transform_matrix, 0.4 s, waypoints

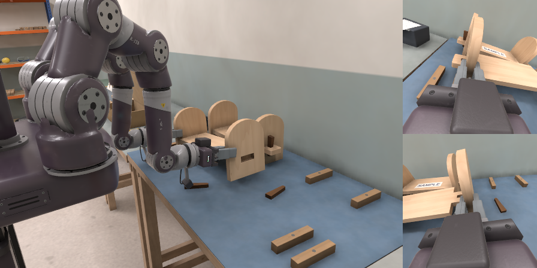R 488 -76 118, 98 -1 -17, 0 -100 9, 18. L 484 252 92, 99 -1 -11, 1 -99 13, 18. Base. Camera -19 -761 476, 49 81 -33, 85 -53 -5
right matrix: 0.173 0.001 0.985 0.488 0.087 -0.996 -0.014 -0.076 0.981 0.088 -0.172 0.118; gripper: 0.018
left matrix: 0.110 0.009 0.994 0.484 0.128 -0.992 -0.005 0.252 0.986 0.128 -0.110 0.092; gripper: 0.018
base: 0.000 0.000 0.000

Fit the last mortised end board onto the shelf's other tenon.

right matrix: 0.169 0.007 0.986 0.488 0.089 -0.996 -0.008 -0.072 0.982 0.089 -0.168 0.120; gripper: 0.000
left matrix: 0.116 0.012 0.993 0.483 0.143 -0.990 -0.004 0.252 0.983 0.143 -0.116 0.090; gripper: 0.000
